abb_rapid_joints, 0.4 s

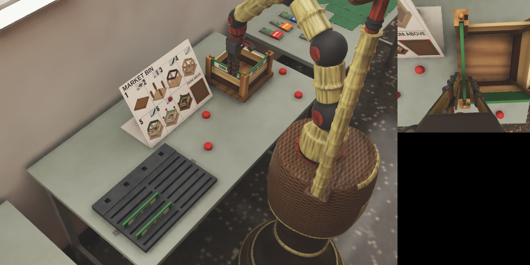R joints 31 21 32 85 0 41 -22, 541 -305 965, 0 0 -100, -15 -99 0, 20. Torso joints 290. Base. Camera -118 1140 2306, 34 -57 -75, -86 -50 0
MoveAbsJ [30.9,21.2,32.2,85.4,-0.1,40.8,-22.1], vmax, fine, tool0;
g_MoveTo 19.9;
Set_torso [289.9];
Set_base [0.0,0.0,0.0];

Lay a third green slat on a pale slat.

MoveAbsJ [29.5,16.3,30.3,87.5,0.1,45.6,-22.8], vmax, fine, tool0;
g_MoveTo 23.9;
Set_base [0.1,0.0,0.0];
